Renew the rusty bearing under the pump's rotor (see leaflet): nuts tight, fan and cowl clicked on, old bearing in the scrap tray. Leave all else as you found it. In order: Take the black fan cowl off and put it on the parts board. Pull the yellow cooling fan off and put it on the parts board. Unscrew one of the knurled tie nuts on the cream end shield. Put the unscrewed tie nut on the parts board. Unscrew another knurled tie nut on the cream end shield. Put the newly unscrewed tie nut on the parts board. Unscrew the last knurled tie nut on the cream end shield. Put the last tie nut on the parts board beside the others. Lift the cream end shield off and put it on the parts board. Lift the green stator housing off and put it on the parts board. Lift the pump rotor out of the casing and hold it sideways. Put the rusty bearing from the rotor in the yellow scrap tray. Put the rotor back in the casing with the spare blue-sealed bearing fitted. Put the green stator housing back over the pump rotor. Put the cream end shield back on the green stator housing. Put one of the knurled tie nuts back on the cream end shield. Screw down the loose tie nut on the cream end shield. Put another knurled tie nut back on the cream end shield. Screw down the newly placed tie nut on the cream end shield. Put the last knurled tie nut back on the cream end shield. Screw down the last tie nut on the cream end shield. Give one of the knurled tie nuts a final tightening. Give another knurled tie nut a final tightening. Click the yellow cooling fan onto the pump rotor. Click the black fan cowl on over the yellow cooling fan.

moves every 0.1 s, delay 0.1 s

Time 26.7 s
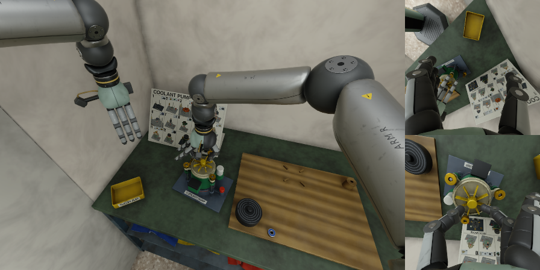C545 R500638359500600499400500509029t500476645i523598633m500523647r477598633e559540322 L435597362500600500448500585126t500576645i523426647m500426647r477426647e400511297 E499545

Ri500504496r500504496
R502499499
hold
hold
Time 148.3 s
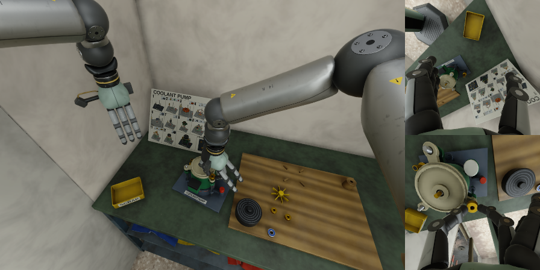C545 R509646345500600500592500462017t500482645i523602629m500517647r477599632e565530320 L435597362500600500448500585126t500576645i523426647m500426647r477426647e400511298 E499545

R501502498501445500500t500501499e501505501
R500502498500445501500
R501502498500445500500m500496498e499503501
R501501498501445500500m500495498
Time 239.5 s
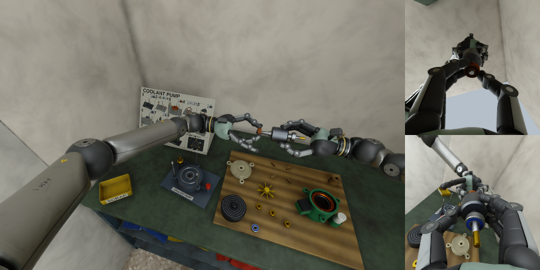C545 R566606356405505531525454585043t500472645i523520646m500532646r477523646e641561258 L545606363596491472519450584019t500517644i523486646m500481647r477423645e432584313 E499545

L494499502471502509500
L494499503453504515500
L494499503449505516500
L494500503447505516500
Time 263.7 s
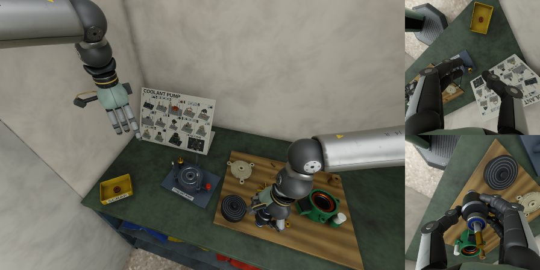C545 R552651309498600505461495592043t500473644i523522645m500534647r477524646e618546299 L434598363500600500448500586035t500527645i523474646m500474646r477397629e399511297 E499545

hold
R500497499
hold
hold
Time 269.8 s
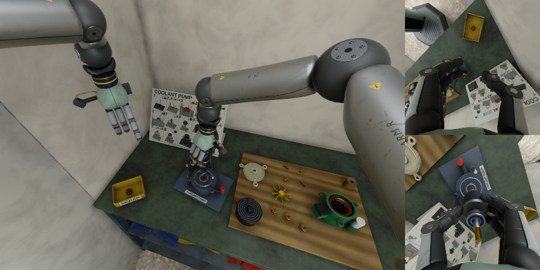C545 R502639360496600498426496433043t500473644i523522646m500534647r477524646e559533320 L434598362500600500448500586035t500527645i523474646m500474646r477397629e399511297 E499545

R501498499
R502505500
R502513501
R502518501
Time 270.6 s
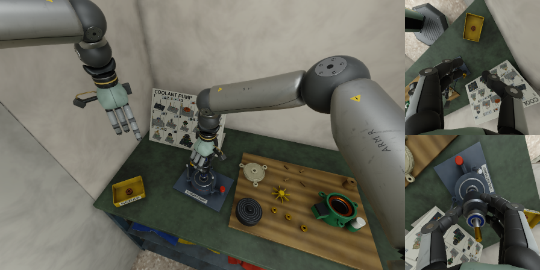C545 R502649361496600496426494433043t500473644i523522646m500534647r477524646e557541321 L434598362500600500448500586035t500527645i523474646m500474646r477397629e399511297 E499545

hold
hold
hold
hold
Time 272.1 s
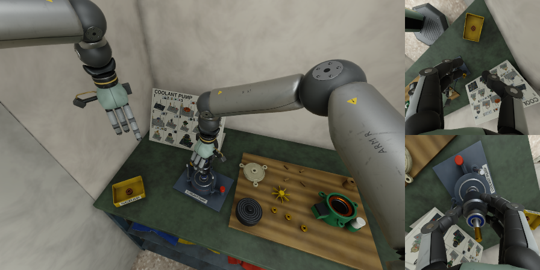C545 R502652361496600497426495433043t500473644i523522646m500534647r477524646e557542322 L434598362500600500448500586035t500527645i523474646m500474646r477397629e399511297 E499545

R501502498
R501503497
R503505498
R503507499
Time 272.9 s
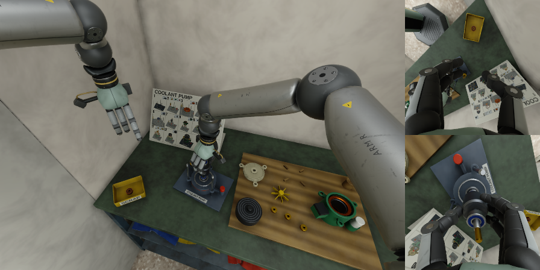C545 R502654362495600497426494433043t500474644i523522646m500534647r477524646e557545323 L434598363500600500448500586035t500527645i523474646m500474646r477397629e399511298 E499545

R503512497
R503513497
R503513497
R503512497
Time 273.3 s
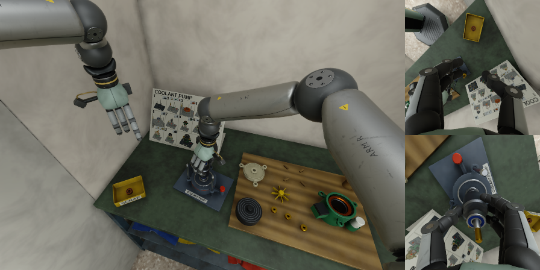C545 R502656362495600497426494433043t500474644i523522646m500534647r477524646e556546323 L434598363500600500448500586035t500527645i523474646m500474646r477397629e400511298 E499545

R502511497
hold
R503507498
hold
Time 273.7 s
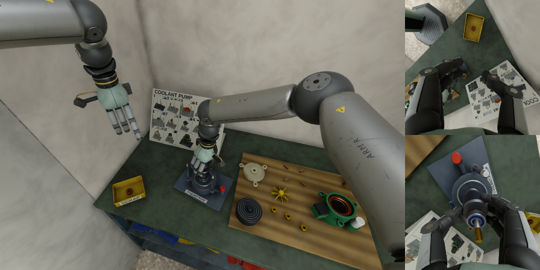C545 R502658362495600497426494433042t500474644i523522646m500534647r477524646e556548323 L434598363500600500448500586035t500527645i523474646m500474646r477397629e400511298 E499545

hold
R503504497
R504503497501500499500
R504505497
R503507497501503499500
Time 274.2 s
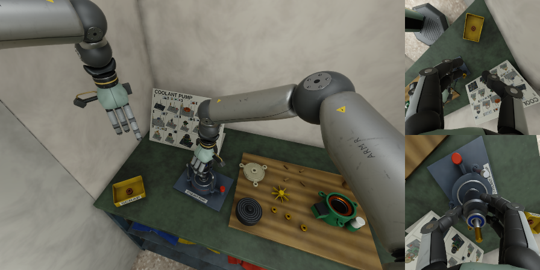C545 R502658361495600497426495433043t500474644i523522646m500534647r477524646e556547323 L434598363500600500448500586035t500527645i523474646m500474646r477397629e400511298 E499545

R504508497499520499500e498512500 Le503501503
R504508497498532498500e500514501
R504508498500507499500e496508500 Le503502503
R503507498502473500500e491499500 Le503502503
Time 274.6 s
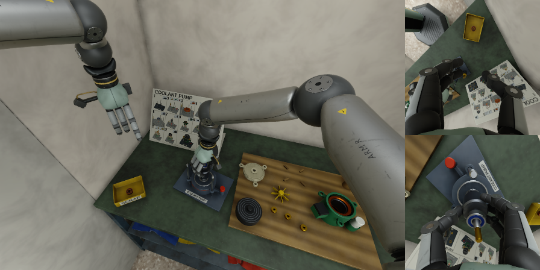C545 R502659361495600498412495453042t500474644i523522646m500534647r477524646e557549323 L434598363500600500448500586035t500527645i523474646m500474646r477397629e400511298 E499545

R503507498502455500500e491498500
R503506498502458500500e494507500 Le502501502
R502505498501492500500e501516501 Le502501502
R503504498499527499500e505517500
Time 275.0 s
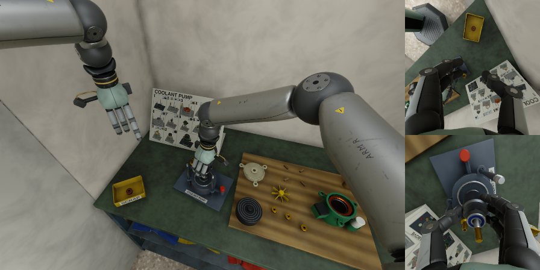C545 R502660361496600498445495417042t500474644i523523646m500534647r477524646e556548323 L434598363500600500448500586035t500527645i523474646m500474646r477397629e400511298 E499545

R504504498497544498500i500483494m500473493
R503504498497542498500
R503504498499509499500
R502504498502472500500
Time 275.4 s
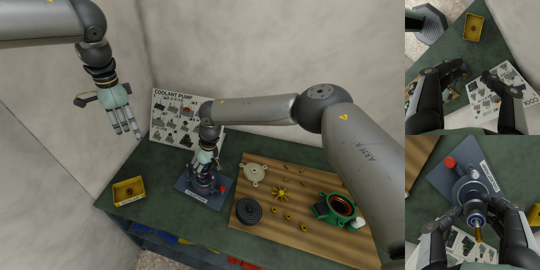C545 R502660361495600498412494454043t500474644i523522646m500534647r477524646e559554323 L434598363500600500448500586035t500527645i523474646m500474646r477397629e399511297 E499545

R502504498503455500500
R502505498502458500500e487491500
R503505498500491500500
R503505498499524499500
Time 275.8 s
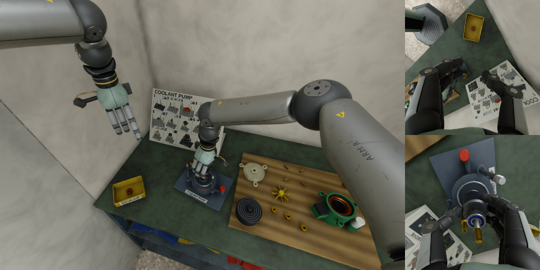C545 R502661361495600498444496417042t500474644i523522646m500534647r477524646e557551323 L434598363500600500448500586035t500527645i523474646m500474646r477397629e399512298 E499545

R503501499498524498500
R503498498i500484494
hold
hold
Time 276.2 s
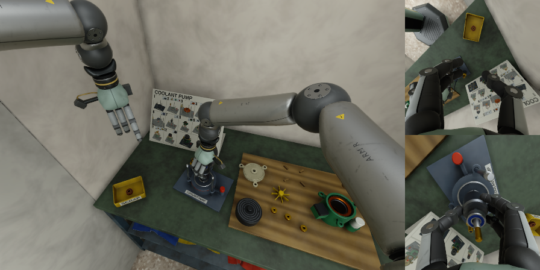C545 R502661361495600498426495433043t500474644i523522646m500534647r477524646e558553323 L434599363500600500448500586035t500527645i523474646m500474646r477397629e399512297 E499545

hold
R501496498500500500500
hold
hold
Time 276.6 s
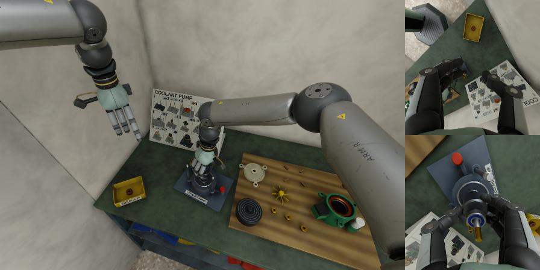C545 R502661361495600498426495433043t500474644i523522646m500534647r477524646e558553323 L434598362500600500448500586035t500527645i523474646m500474646r477397629e399512297 E499545

hold
R502499498t500522492i500490497m500484497r500489497
R502500498t500504499i500498500m500497500r500498500
Rt500499500i500501500m500501500r500501500
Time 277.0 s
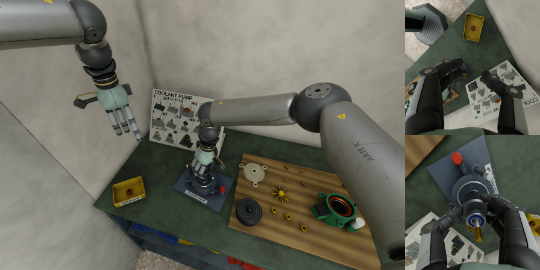C545 R502661361495600498426495433043t500474644i523523646m500534647r477524646e558553322 L434598362500600500448500586035t500527645i523474646m500474646r477397629e399512297 E499545

hold
Rt500499500i500501500r500501500
Ri500501500m500501500
Rt500497500i500504500m500504500r500503500
Rt500491500i500512500m500508499r500511500
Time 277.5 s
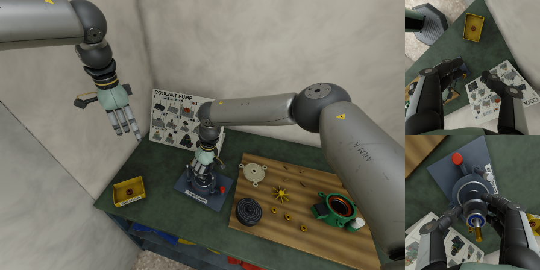C545 R502661361496600498426495433048t500471644i523525646m500536647r477526646e558553323 L434599363500600500448500586035t500527645i523474646m500474646r477397629e399512297 E499545

Rt500486501i500518500m500510500r500516500
Rt500485501i500517500m500510500r500518500
Rt500486501i500513500m500510500
Rt500487500i500511500m500511499r500510500
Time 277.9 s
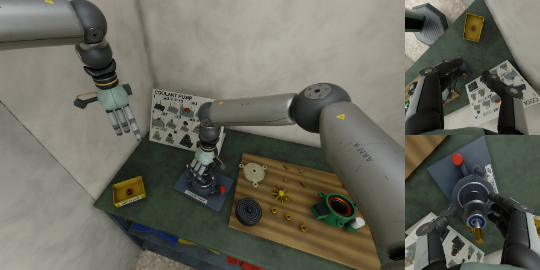C545 R502661361496600497426495433068t500460645i523540646m500546647r477540647e558553323 L434599363500600500448500586035t500527645i523474646m500474646r477397629e399512297 E499545

Rt500488500i500511500m500511499r500509500
Rt500487500i500511500m500512500r500511500
Rt500487500i500511500m500512500r500512500
Rt500487500i500512500m500512500r500512500
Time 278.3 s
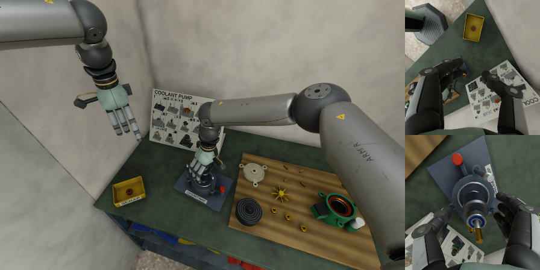C545 R502661361496600497426495433094t500447645i523553647m500558647r477553647e558553323 L434599363500600500448500586035t500527645i523474646m500474646r477397629e399512297 E499545

Rt500488500i500512500m500510500r500512500
Rt500491500r500508500
Rm500502500
Rm500499500
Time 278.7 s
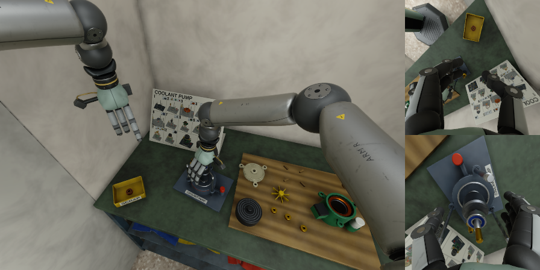C545 R502661361496600497426495433121t500433645i523567647m500572647r477567647e558553323 L434599363500600500448500586035t500527645i523474646m500474646r477397629e399512297 E499545

Rm500498500
Rm500497500
Rm500497500
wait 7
R501495499
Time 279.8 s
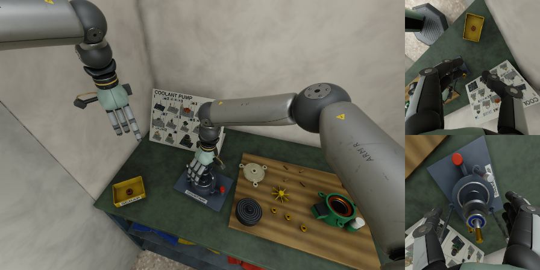C545 R502661361496600497426495433120t500430645i523568646m500568647r477568647e558553323 L434599363500600500448500586035t500527645i523474646m500474646r477397629e399512297 E499545

R501487499
R501476499
R501463499
R506456498501502500500
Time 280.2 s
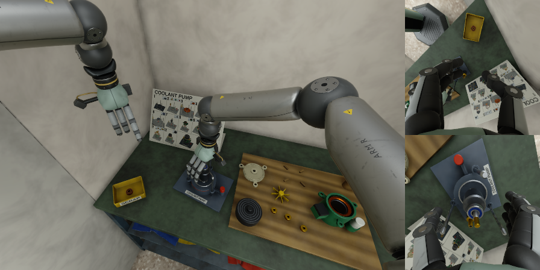C545 R502654361496600498426495433120t500430645i523568646m500568647r477568647e559550323 L434599363500600500448500586035t500527645i523474646m500474646r477397629e399512297 E499545

R518458494500506500500
R532469491500510500500
R544484488500514499500e541488492
R551494486500518499500e544495490
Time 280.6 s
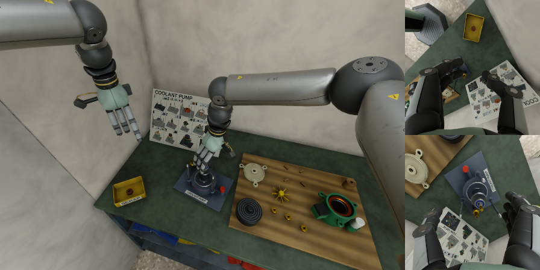C545 R512639358496600499419496441120t500430645i523568646m500568647r477568647e571540321 L434599363501600500448500586035t500527645i523474646m500474646r477397629e399512297 E499545

R553500485499521499500e547500487
R552503485499523500500
R552504485500526499500
R552505485500529499500
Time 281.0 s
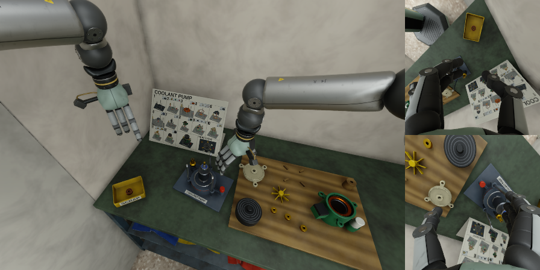C545 R534639352496600500404496471120t500430645i523568646m500568647r477568647e591539315 L434598363500600500448500586035t500527645i523474646m500474646r477397629e399512297 E499545

R552506485500531499500
R551507485499531499500e536507477
R551508485499533499500e534506475
R551508485499534499500e531507474
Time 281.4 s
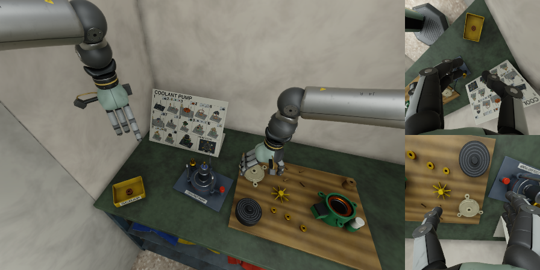C545 R557643346497600501402497518120t500430645i523568646m500568647r477568647e610543305 L433599363500600500448500586035t500527645i523474646m500474646r477397629e399512298 E499545

R551508485499534499500
R551509485500534499500
R551510485500534499500
R551509485499533499500
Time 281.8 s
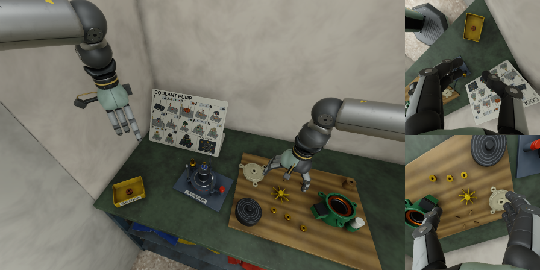C545 R579647341499600502424498564120t500430645i523568646m500568647r477568647e625546292 L433598363500600500448500586035t500527645i523474646m500474646r477397629e399512298 E499545

R550510485499531499500
R550510486499530499500e517504473
R550511486500528499500
R549511486500525499500
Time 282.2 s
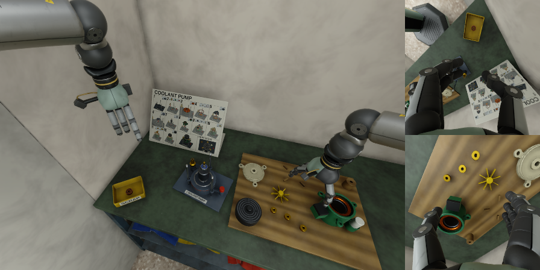C545 R601652335500600500462500592120t500430645i523568646m500568647r477568647e634550278 L433598363500600500448500586035t500527645i523474646m500474646r477397629e398512298 E499545

R549512484499523500500
R547512485500520500500
R544513486500516499500
R537513489500512499500
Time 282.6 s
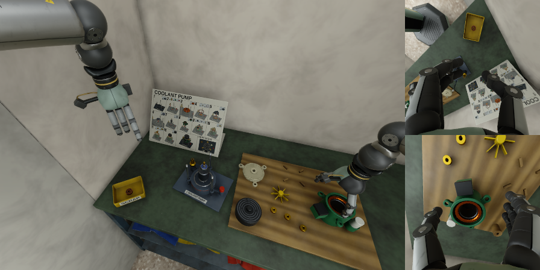C545 R622658329500600500494500600120t500430645i523568646m500568647r477568647e640553266 L433598363500600500448500586035t500527645i523474646m500474646r477397629e398512298 E499545

R525511492500507500500
R514507495500504500500
R505503497
hold
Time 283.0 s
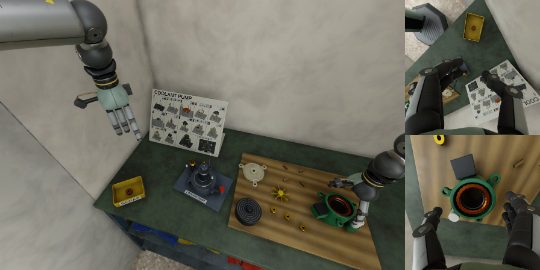C545 R632662327499600500504501600120t500430645i523568646m500568647r477568647e641555262 L433598363500600500448500586035t500527645i523474646m500474646r477397629e398512298 E499545

hold
hold
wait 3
R498499500
hold
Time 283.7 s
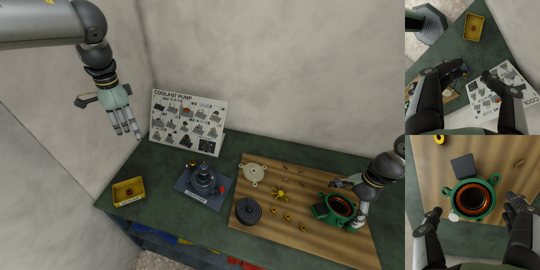C545 R632662327500600500504500600120t500430645i523568646m500568647r477568647e641555262 L433598363500600500448500586035t500527645i523474646m500474646r477397629e398512298 E499545

hold
hold
R498504497
R498510497500500499500
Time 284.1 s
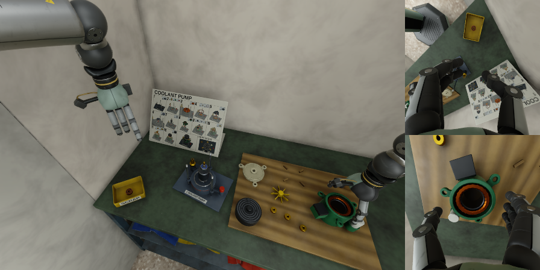C545 R632662327500600500504500600120t500430645i523568646m500568647r477568647e641555262 L433598363500600500448500586035t500527645i523474646m500474646r477397629e398512298 E499545

R498516497
R499518498
R499516499e496501510
R499511500
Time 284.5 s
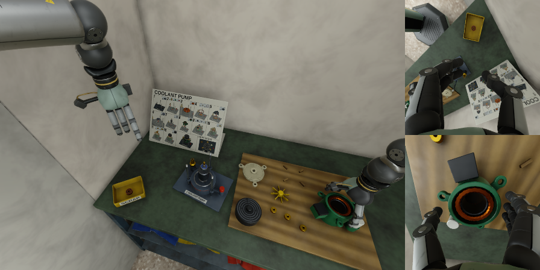C545 R632669326500600499504501600120t500430645i523568646m500568647r477568647e640557264 L433598363500600500448500586035t500527645i523474646m500474646r477397629e398512298 E499545

R499505499
R499501498
hold
hold
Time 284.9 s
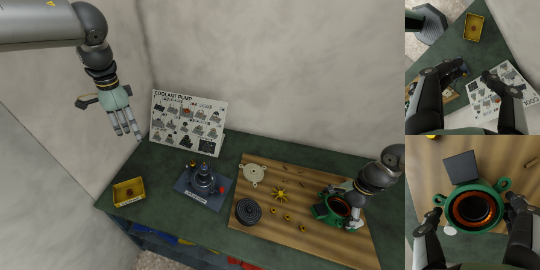C545 R632673326500600499504501600120t500430645i523568646m500568647r477568647e639558266 L433599363500600500448500586035t500527645i523474646m500474646r477397629e398512298 E499545

Rt500501500i500498500m500499500r500499500
Rt500505500i500494500m500495500r500495500
Rt500508500i500491500m500492500r500492500
Rt500510500i500490500m500490500r500490500
Rt500509500i500489500m500489500r500489500
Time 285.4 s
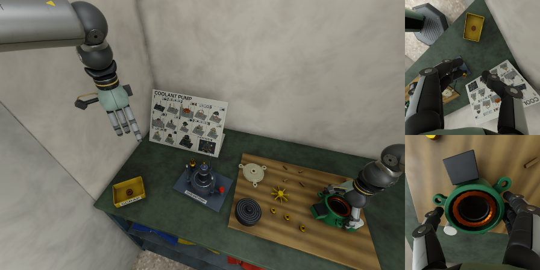C545 R632673326500600499504501600111t500434645i523563647m500563647r477564647e639558266 L433599363500600500448500586035t500527645i523474646m500474646r477397629e398512298 E499545

Rt500507500i500489500m500501500r500489500
Rt500506499i500488500r500489500
Rt500501500i500499500m500499500r500501500
Rt500510502i500492501m500489501r500494501
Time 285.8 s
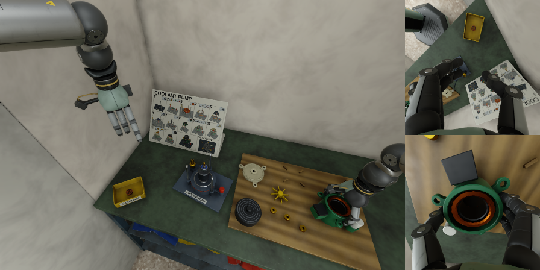C545 R632673326500600500504500600101t500442645i523554646m500561647r477554647e639558266 L433599363500600500448500586035t500527645i523474646m500474646r477397629e398512298 E499545

Rt500527501i500484501m500480501r500485501
Rt500540497i500476500m500476501r500476500
hold
Rt500541493i500474498m500473499r500474498
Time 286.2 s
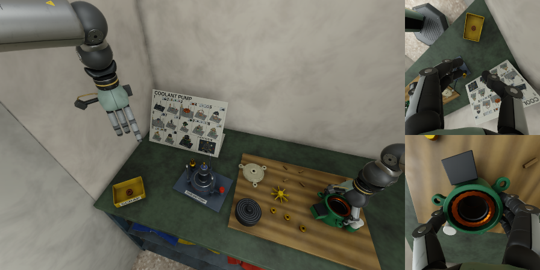C545 R632673326500600499504501600096t500444646i523553647m500558647r477553647e639558266 L433599363500600500448500586035t500527645i523474646m500474646r477397629e398512298 E499545

Rt500541494r500475498
Ri500474498
R499498497
R499493497
R498486497
R493474500501499500500
R484463505501498500500
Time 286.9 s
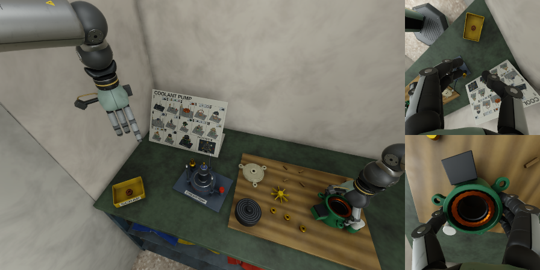C545 R631672325500600499504501600096t500444646i523552647m500557647r477552647e639557264 L433599363500600500448500586035t500527645i523474646m500474646r477397629e398512297 E499545

R469461508501496500500
R457458511500494500500
R451462513500493500500
R451469514500492500500e489490527 Le504501502
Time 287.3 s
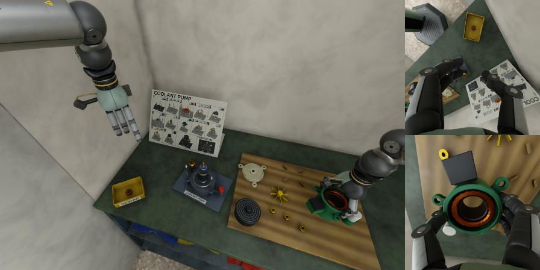C545 R620659329501600500498500600096t500444646i523552647m500557647r477552647e639554265 L433599363500600500448500586035t500527645i523474646m500474646r477397629e397512298 E499545

R451474512499491501500e488488529
R451473512500490501500e486488529
R451474511500489500500e483491532 Le504501502
R450475511500488500500e480490533
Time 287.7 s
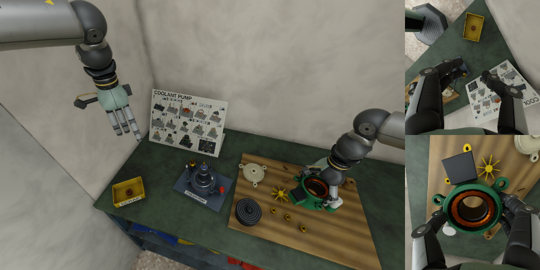C545 R600649334501600500485500599096t500444646i523552647m500557647r477552647e635549275 L433599363500600500448500586035t500527645i523474646m500474646r477397629e398512297 E499545

R449475512500488501500e477483534
R449476512500488501500e472480535
R449476512500487501500e470483534
R450477511500487500500e466480533
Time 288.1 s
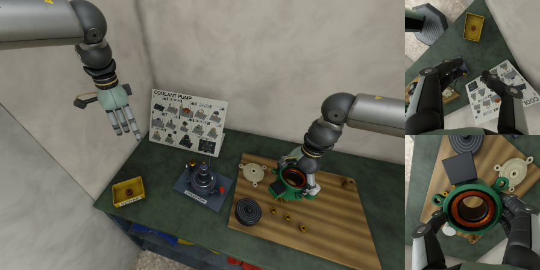C545 R579641340501600500467500595096t500444646i523552647m500557647r477552647e625543289 L433598363500600500448500586035t500527645i523474646m500474646r477397629e398511297 E499545

R450477511500487501500e462478532
R450478511500487501500e460481530
R450478511500487501500e461486527
R450478511500487500500e460489525
